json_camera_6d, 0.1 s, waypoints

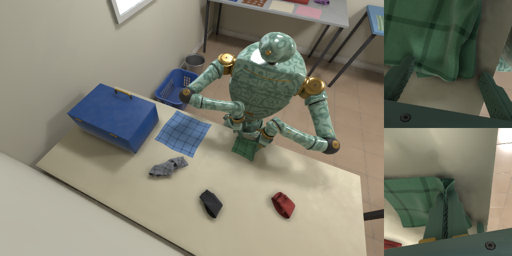R 307 55 1098, 28 79 54, 40 -61 68, 3. L 394 101 1074, -16 54 83, 42 -72 55, 83. Base. Camera 960, 1 -56 -83
{"right": {"position": [0.307, 0.055, 1.098], "rotation": [-0.870, -0.023, 0.493, 0.403, -0.609, 0.683], "gripper": 0.003}, "left": {"position": [0.394, 0.101, 1.074], "rotation": [-0.893, -0.438, 0.108, 0.420, -0.722, 0.550], "gripper": 0.083}, "base": [0.000, 0.000, 0.000]}

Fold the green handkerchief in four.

{"right": {"position": [0.307, 0.055, 1.098], "rotation": [-0.870, -0.021, 0.492, 0.403, -0.603, 0.688], "gripper": 0.005}, "left": {"position": [0.392, 0.100, 1.077], "rotation": [-0.891, -0.441, 0.104, 0.420, -0.717, 0.556], "gripper": 0.080}, "base": [-0.001, 0.000, 0.000]}
